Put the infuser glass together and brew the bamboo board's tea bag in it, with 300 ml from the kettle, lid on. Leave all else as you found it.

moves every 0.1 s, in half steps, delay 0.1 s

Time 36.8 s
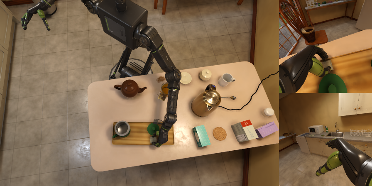C570 R356701420495564423407470480096t515488623i521606624m504606625r487607622l472604602e371689538 L526825283452588494491502600032t515477624i523430625m506429625r490460566l479461559e557776384

L500508500
L498508500
L498508502
L500508502
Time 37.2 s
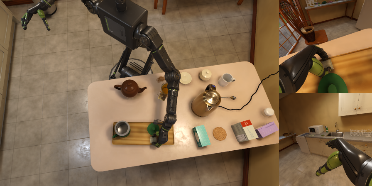C570 R356701420495564423407470480096t515488623i521606624m504606625r487607622l472604602e371689538 L526827283452587494491502600033t515477624i523429625m506429626r490460566l479461559e556777384

L500508502
L500506500
L500510502
L500498502m500499500
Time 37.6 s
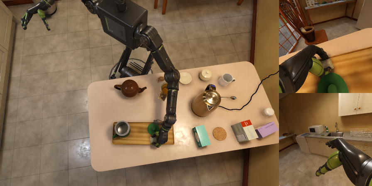C570 R355701421495564423407470480096t515488623i521606624m504606625r487607622l472604602e371689538 L526828283452587494491502600033t515478624i523429625m506430625r490460566l479461559e555777384

Lm500498500
hold
hold
hold
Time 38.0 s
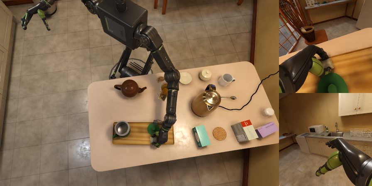C570 R356701420495564423407470480096t515488623i521606624m504606625r487607622l472604602e371689538 L526828283452587494491502600033t515478624i523429625m506429625r490460566l479461559e556777384

Lm500499501
L500496500t500497500m500501500
L500494500t500495500i500502500m500502500r500500498l500500498
L498494502r500500497
Ll501500497
L500496502t500498500i500502500m500502500r500500497
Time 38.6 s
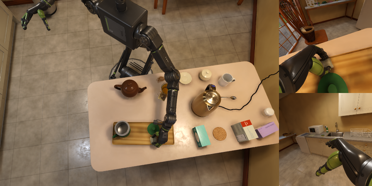C570 R356701420495564423407470480096t515488623i521606624m504606625r487607622l472604602e371689538 L526828283452588494490502600028t516474624i523431625m506430625r490460564l478461558e556777384

L500496500r500499498l500499498
Lt500498500i500502500m500502500r500499498
hold
Lt500497499i500502500m500503500
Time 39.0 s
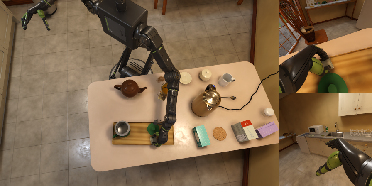C570 R356701420495564423407470480096t515488623i521606624m504606625r487607622l472604602e371689538 L526828283452588494491502600024t516472624i523433625m506433625r490459561l478460555e556777384

Lt500496499i500503500r500499499l501500499
L498490502t500495499m500503499r500499498l501500498
L496474502i500503499m500503499l500499498
L488458506t500496499m500503499r500499498
L472446512500496498500t500496499i500502499m500503499r499499498l500499498
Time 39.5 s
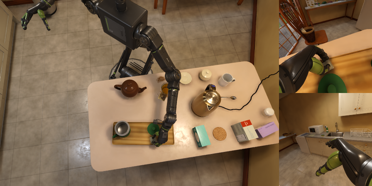C570 R356701420495564423407470480096t515488623i521606624m504606625r487607622l472604602e371689538 L525824283452588494490502600015t516467623i523437624m506436624r490458559l479459553e557776384

L456440516500494496500t499502501i500500501m500501501r500502506l501502505
L464458512t499502502i500501501m500502501r500502508l501502507
L484484506t499501502m500502501
Lt500498501i500504501m500504501
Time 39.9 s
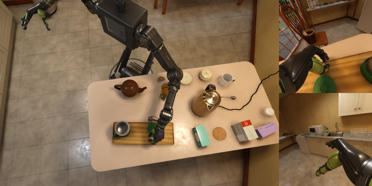C570 R355701420495564423407470480096t515488623i521606624m504606625r487607622l472604602e371689538 L518815285454588493488502599014t515467624i523438625m506439625r490460565l479461558e560775385

Lt500495500i500504500m500504500
Lt500495500i500505500m500505500
Lt500495500i500506500m500505500
Lt500495500i500505500m500505500
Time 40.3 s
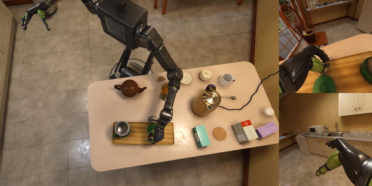C570 R356701420495564423407470480096t515488623i521606624m504606625r487607622l472604602e371689538 L518815285454588493488502599004t515462625i524443625m506444625r490460566l479461560e560775385

Lt500499500i500502500m500499500
L500496502500494500500t500516500i500484500m500484500
L500494502500488500500t500518500m500482500
L502494504502480498500m500487500
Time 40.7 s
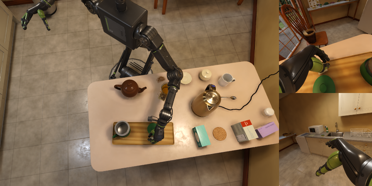C570 R356701420495564423407470480096t515488623i521606624m504606625r487607622l472604602e371689538 L518815285454588492485502599014t515467625i524438626m507438625r490460566l479461560e560775386

L504492504502472498500
L504490504500468500500
L504490504500466500500
L504490504502464498500
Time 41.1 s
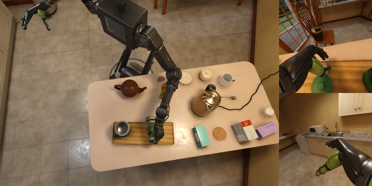C570 R355701420495564423407470480096t515488623i521606624m504606625r487607622l472604602e371689538 L519813285457589483465501594033t515477625i524430626m507429625r490460566l479461560e559778387

L506488502502464498500
L506488502502464498500
L504490502502464498500
L502492502502466500500
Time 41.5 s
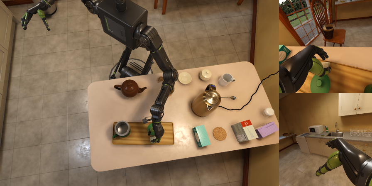C570 R355701420495564423407470480096t515488623i521606624m504606625r487607622l472604602e371689538 L521812286464590474441500581033t515478625i524430626m507429625r490460566l479461560e554782388

L502494504502466500500
L504496504502464498500
L504498502502464498500e470506486
L504502502502466498500
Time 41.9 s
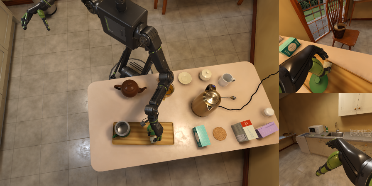C570 R355701420495564423407470480096t515488623i521606624m504606625r487607622l472604602e371689538 L522811286473590466422500562033t515478625i524430626m507429625r490460566l479461560e547785386

L504504502502466498500
L504506504502464500500
L504508502502464500500
L504508502502466498500
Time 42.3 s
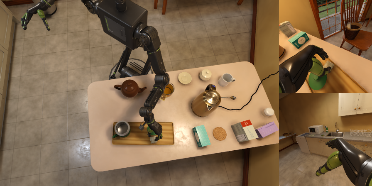C570 R355701420495564423407470480096t515488623i521606624m504606625r487607622l472604602e371689538 L523812286483591462408500540033t515478625i524430626m507429625r490460566l479461560e539786383

L504508502502464498500
L504508502502464498500
L504510502502466498500
L504508502502468498500
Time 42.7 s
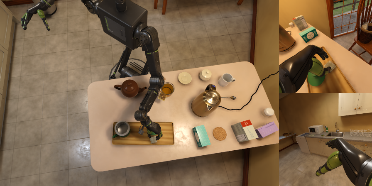C570 R355701420495564423407470480096t515488623i521606624m504606625r487607622l472604602e371689538 L525815286495592460401501514033t515478625i524430626m507429625r490460566l479461560e530787379

L502506502502470500500
L502504500500476500500
L502504500500482500500
L504502502500490500500
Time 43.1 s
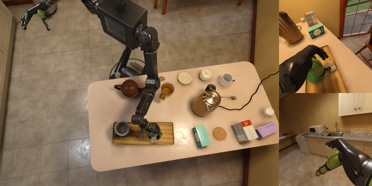C570 R355701420495564423407470480096t515488623i521606624m504606625r487607622l472604602e371689538 L525817286504592461400501494033t515478625i524430626m507429625r490460566l479461560e523785375

L502498502
hold
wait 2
L502504500
L502508498
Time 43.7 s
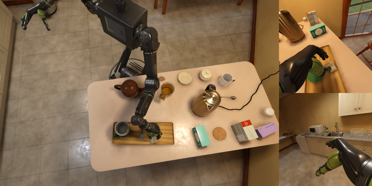C570 R355701420495564423407470480096t515488623i521606624m504606625r487607622l472604602e371689538 L526817286505592461400501491033t515478625i524430626m507429625r490460566l479461560e521784374

L502510498
L500508498
L500508498
L502508498
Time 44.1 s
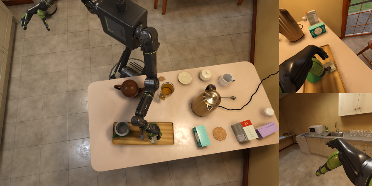C570 R355701420495564423407470480096t515488623i521606624m504606625r487607622l472604602e371689538 L526819285505592461400501491033t515478625i524430626m507429625r490460566l479461560e521784374

L502508498
L500508498
L500508498
L502508498500500498500
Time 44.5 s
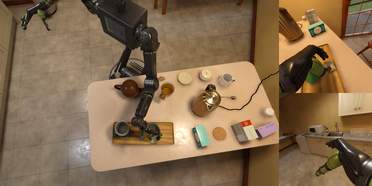C570 R355701420495564423407470480096t515488623i521606624m504606625r487607622l472604602e371689538 L526822285505592461400501491033t515478625i524430626m507429625r490460566l479461560e520784374

L502508498
L502508498
L502508498
L502508500
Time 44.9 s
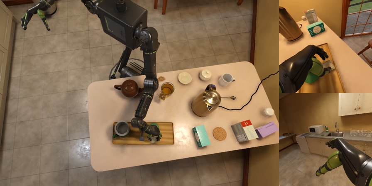C570 R355701420495564423407470480096t515488623i521606624m504606625r487607622l472604602e371689538 L526824284506592461400502491033t515478625i524430626m507429625r490460566l479461560e519784373

L500508502
L500508502
L502508502
L502506502
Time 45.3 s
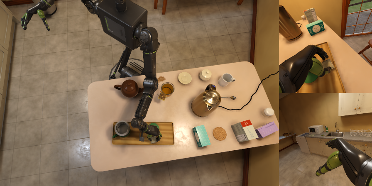C570 R355701420495564423407470480096t515488623i521606624m504606625r487607622l472604602e371689538 L526826284506592461400502491033t515478625i524430626m507429625r490460566l479461560e519784373

L502508502
L500508502
L500508502
L500508502
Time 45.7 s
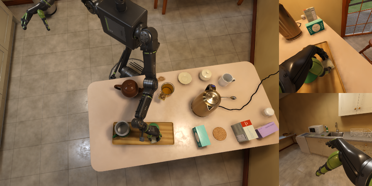C570 R355701420495564423407470480096t515488623i521606624m504606625r487607622l472604602e371689538 L526828284506592461400502491033t515478625i524430626m507429625r490460566l479461560e519784373

L500508500
L500508500
L500508502
L502508502t499499500
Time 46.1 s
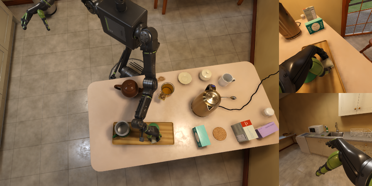C570 R355701420495564423407470480096t515488623i521606624m504606625r487607622l472604602e371689538 L526830284506592461400502491034t515478625i524430626m507429625r490460566l479461560e518784373

L500498502
L500496502
Lm499500500
hold
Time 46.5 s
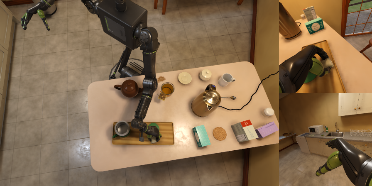C570 R355701420495564423407470480096t515488623i521606624m504606625r487607622l472604602e371689538 L526830284506592461400502491033t515477625i524429626m507429625r490460566l479461560e518784373

Lt500500499
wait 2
L502496502
L502494502t500499500
hold
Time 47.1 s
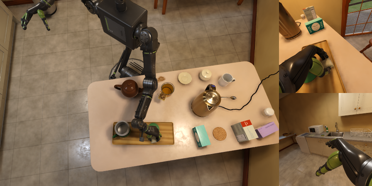C570 R355701420495564423407470480096t515488623i521606624m504606625r487607622l472604602e371689538 L526830284506592461400502491034t515478624i524429626m506429625r490460566l479461560e518784374

Lm501500500
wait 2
Lt500496500i500507499m500505500
hold
Li500506500m500505500
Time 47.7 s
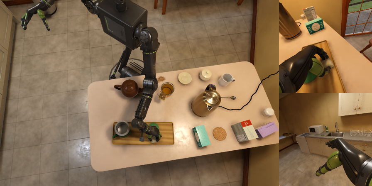C570 R355701420495564423407470480096t515488623i521606624m504606625r487607622l472604602e371689538 L526830284506592461400502491029t515476624i524433625m507431625r490460566l479461560e518784374

Lt500496500i500504500m500505500
Li500505500m500505500
Lt500496500i500506500m500506500
Lt500496500i500505500m500506499
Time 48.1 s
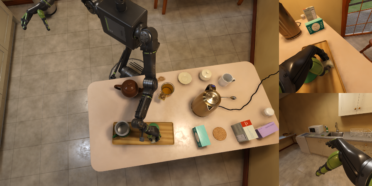C570 R355701420495564423407470480096t515488623i521606624m504606625r487607622l472604602e371689538 L526830284506592461400502491021t515473624i524439625m507436626r490460566l479461560e518784374

Lt500495500i500506500m500507499
Lt500494500i500506500m500506500
Lt500494500i500507500m500506500
Lt500493499i500507499m499507499
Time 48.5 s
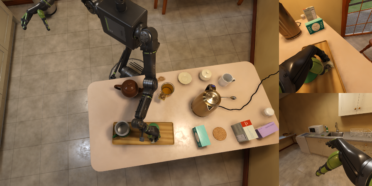C570 R355701420495564423407470480096t515488623i521606624m504606625r487607622l472604602e371689538 L526830284506592461400502491013t515471625i524445626m507441626r490460566l479461560e518784374

Lt499492499i499508498m499508498
Lt499492499m500508499
Lt500497499m500507499
Lt500498499m500507499
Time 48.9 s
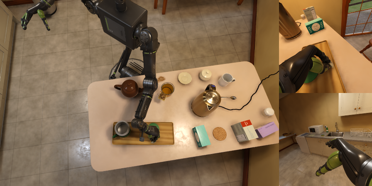C570 R355701420495564423407470480096t515488623i521606624m504606625r487607622l472604602e371689538 L526830284506592461400502491004t515468625i524451625m507446627r490460566l479461560e518784374

Lt500492498i499501499m499504497
Lt500487497i499503499m499505497r500500498l500500498
Lt501483496i498504499m499506496r500500497
Li498505498l501500497
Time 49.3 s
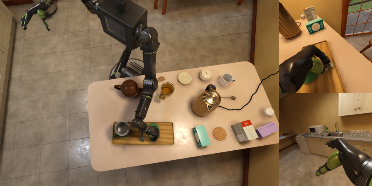C570 R355701420495564423407470480096t515488623i521606624m504606625r487607622l472604602e371689538 L526830284506592461400502491001t516465625i524452625m506448626r490460565l479461559e518784374

Lt500487496r500500497
Lm500507496r500500497l501500497
Li500503499r500500497
Lr500500497l500500498
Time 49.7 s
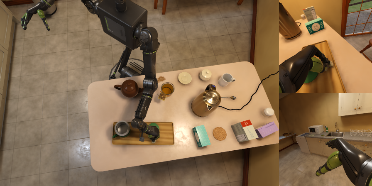C570 R355701420495564423407470480096t515488623i521606624m504606625r487607622l472604602e371689538 L526830284506592461400502491000t516462624i522455624m507448626r490460561l479461556e518784374

Lm499507497r500500497l500500498
Lt500488496m498508497l500500498
L500500500r500499498l500499498
Lm499508496
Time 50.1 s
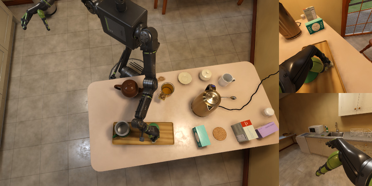C570 R355701420495564423407470480096t515488623i521606624m504606625r487607622l472604602e371689538 L526830284506592461400502491000t516461624i524454624m506448626r490460558l479461553e518784374

Lr500499498l500499499
Lr499499499l500499499
hold
L500494502r499499499l500499499
L498476504r500498499
L492458504500506500500
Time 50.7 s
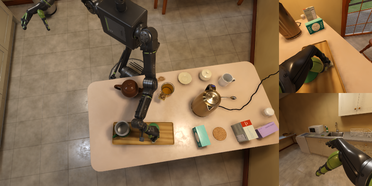C570 R355701420495564423407470480096t515488623i521606624m504606625r487607622l472604602e371689538 L526830284506592461400502491000t516462624i524454624m506449626r490458557l478459551e518784374

L480444508502518500500
L466442514502528500500
L456446516500534500500
L452452516500536500500
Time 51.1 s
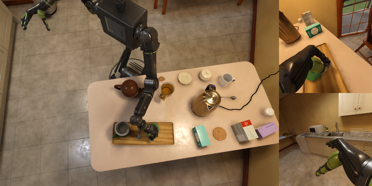C570 R355701420495564423407470480096t515488623i521606624m504606625r487607622l472604602e371689538 L521819285501592462400502503000t516462624i524454624m506449626r490457556l478458551e521786375

L452454516502536498500
L452456516502536498500
L450456514500536500500e518498502
L450456516500536500500
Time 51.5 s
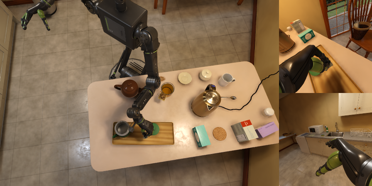C570 R355701420495564423407470480096t515488623i521606624m504606625r487607622l472604602e371689538 L510809289492593464405503530000t516462624i524454624m506449626r490457556l478458551e524788378

L454456516502538500500
L452456516502538500500
L452456514502536500500
L450456514502536500500
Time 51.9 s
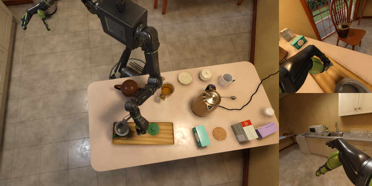C570 R355701420495564423407470480096t515488623i521606624m504606625r487607622l472604602e371689538 L499800292482593468417503555000t516462624i524454624m506449626r490457556l478458551e527787378

L452460514500536500500
L452464516500538500500
L450470516502538498500
L450476514502536498500
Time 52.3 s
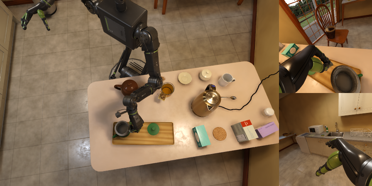C570 R355701420495564423407470480096t515488623i521606624m504606625r487607622l472604602e371689538 L487792295475593475435502576000t516461624i524454624m506449626r490457556l478458551e527785376

L452486512500536500500
L454496512500534500500
L460506512502530500500e506498498
L470518510502524500500
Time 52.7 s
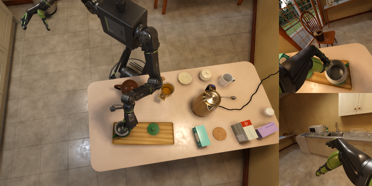C570 R355701420495564423407470480096t515488623i521606624m504606625r487607622l472604602e371689538 L476789298470594483457502590000t516461624i524454624m506449626r490457556l478458551e526784375

L482538506500516502500
L488550504500508502500
L494546502500504500500
L500532502
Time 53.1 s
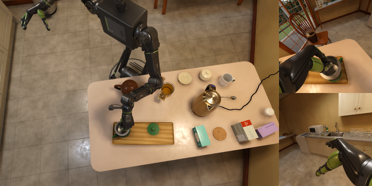C570 R355701420495564423407470480096t515488623i521606624m504606625r487607622l472604602e371689538 L471797300468594488469501595000t516461624i524454624m506449626r490457556l478458551e528786377

L502516502
hold
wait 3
Lt500490497i499502499m499506497
L502494502t500500499i501493502m500496499r500501502l500500502
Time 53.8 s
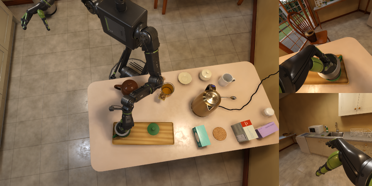C570 R355701420495564423407470480096t515488623i521606624m504606625r487607622l472604602e371689538 L471801300468594489470502595000t516461624i524454624m506449626r490457556l478458551e528787379

L504480502t499514500i501478502m500482499r500502507l501503505
L508464502t500520500i501474502m500481499r500502506l500501506
L510450502i500479500m500481500l500501504
L512442500t500510500i499487499r500500502l500500502
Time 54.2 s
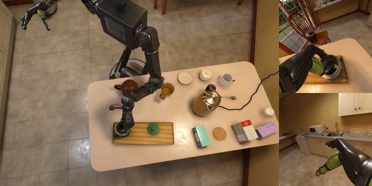C570 R355701420495564423407470480096t515488623i521606624m504606625r487607622l472604602e371689538 L472796300468594489470502595029t515476624i525433627m506432625r490459562l478460556e528786378

L512434494i499494499r500500502l500500502
L512428486r500500502
L510422478r500500502
L510420472r500500502l501500501
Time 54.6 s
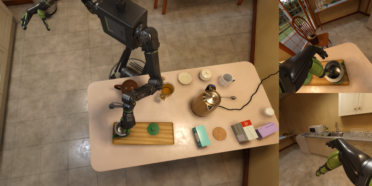C570 R355701420495564423407470480096t515488623i521606624m504606625r487607622l472604602e371689538 L474782298468594488470502595043t515482624i524425626m506424625r490459564l478460558e527781372

L512424468e488450460
L510432470r500501501l501501501e490452464
L508448476
L508464484
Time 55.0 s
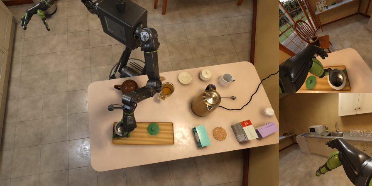C570 R355701420495564423407470480096t515488623i521606624m504606625r487607622l472604602e371689538 L476767291468594489470501595043t515482624i524424625m506424625r490460566l479461559e524771364

L504480492
L502492498
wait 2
Lt504498501i500496500m500499500
Lt529483498i501481499m500487503r500500505l500500501
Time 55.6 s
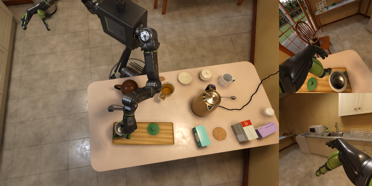C570 R355701420495564423407470480096t515488623i521606624m504606625r487607622l472604602e371689538 L476764289468594489470501595043t515482624i524424625m506424625r490460566l479461560e523768361

Lt549462486i502459492m500461501r498491535l500500514
Lt548443468i503442476m499441489r494448554l492479540
Lt520436456i502454474m498441476r492404530l482437537
Lt493448462i501477483m498463477r494411501l481422512
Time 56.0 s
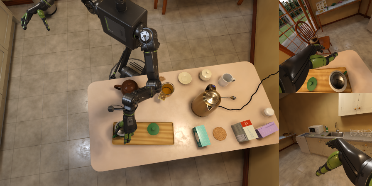C570 R355701420495564423407470480096t515488623i521606624m504606625r487607622l472604602e371689538 L476764289468594489470502595049t570438605i526372612m506375623r486434616l477453590e523768361

Lt485470478i500494494r499450482l487438486
Lt492490492i499502502m499496496l496473484
Lt497499500i498517510m500509507r501501500l499493494
Lt503503503i497540512m500533516r502519509l502508505
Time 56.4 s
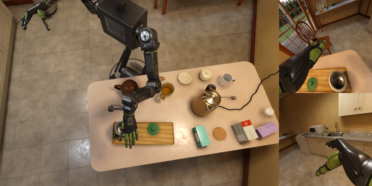C570 R355701420495564423407470480096t515488623i521606624m504606625r487607622l472604602e371689538 L476764289468594489470502595028t559398575i526361602m504349604r483362604l459379588e523768361

Lt504505504i497549504m500554511r503542509l506528512
Lt505505504i498540494m500549500r503550500l508543506
Lt503503502i500519493m500530494r502538492l506538497
Lt502502501i500507496l503523494
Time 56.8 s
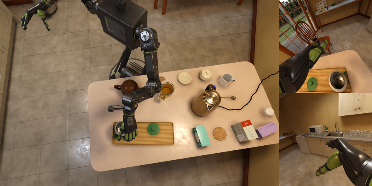C570 R355701420495564423407470480096t515488623i521606624m504606625r487607622l472604602e371689538 L476764289468594489470501595000t564403579i523416608m504407616r486411611l466416598e523768361

Li500502498m500506497
Ll501504498
Lt511508501
Lt512507499
